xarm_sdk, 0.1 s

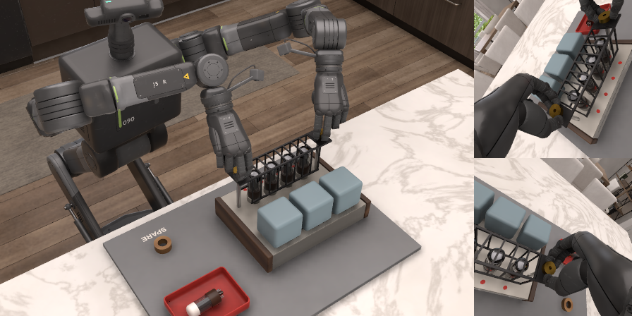R 527 -14 186, 0 0 -100, 96 -27 0, 17, tips 14 31 124, 24 64 125, 6 61 124, -10 40 63, -21 39 57. L 551 217 186, 0 0 -100, -77 64 0, 17, tips 15 -31 124, 24 -62 125, 6 -63 124, -10 -40 63, -21 -39 57. Base. Camera 1252 -613 1076, -57 47 -67, 64 77 -1
right.set_servo_cartesian([527.1, -13.6, 185.7, 179.9, -0.2, 74.2])
right.set_gripper_position(146)
right.move_thumb(13.7, 30.9, 123.7)
right.move_index(24.1, 63.8, 125.5)
right.move_middle(5.6, 61.1, 124.4)
right.move_ring(-9.7, 40.3, 63.4)
right.move_little(-21.0, 39.1, 57.0)
left.set_servo_cartesian([550.9, 217.2, 186.2, 179.9, 0.1, -129.8])
left.set_gripper_position(147)
left.move_thumb(15.3, -31.1, 123.8)
left.move_index(24.2, -62.5, 125.0)
left.move_middle(6.3, -62.9, 124.1)
left.move_ring(-9.7, -40.4, 62.9)
left.move_little(-20.9, -39.0, 57.0)
base.move(0.0, 0.0, 0.0)

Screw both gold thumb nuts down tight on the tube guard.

right.set_servo_cartesian([528.6, -12.6, 185.5, 179.9, -0.1, 51.5])
right.set_gripper_position(7)
right.move_thumb(17.8, 56.1, 114.3)
right.move_index(21.8, 49.9, 120.4)
right.move_middle(6.0, 49.7, 119.6)
right.move_ring(-9.7, 40.3, 60.4)
right.move_little(-20.7, 39.6, 55.0)
left.set_servo_cartesian([552.0, 217.6, 185.7, 180.0, 0.0, -152.5])
left.set_gripper_position(14)
left.move_thumb(17.3, -55.9, 114.4)
left.move_index(22.0, -48.6, 121.1)
left.move_middle(6.1, -51.9, 119.6)
left.move_ring(-9.7, -40.5, 60.8)
left.move_little(-20.1, -40.0, 54.3)
base.move(-0.1, 0.0, 0.0)
